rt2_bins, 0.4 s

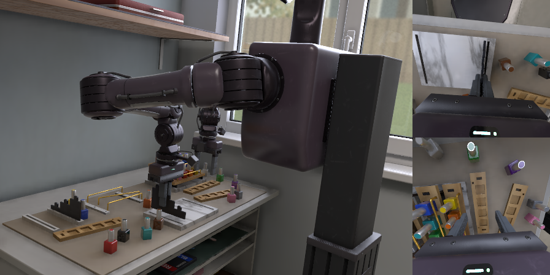R 540 -247 81, 0 0 -100, -99 -14 0, 64. L 402 87 63, 0 0 -100, -14 99 0, 4. Base. Camera -401 857 470, 64 -75 -18, -74 -66 9

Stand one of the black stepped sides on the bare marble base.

0 128 128 128 128 128 128 107 127 135 124 128 126 130 255 128 128 128
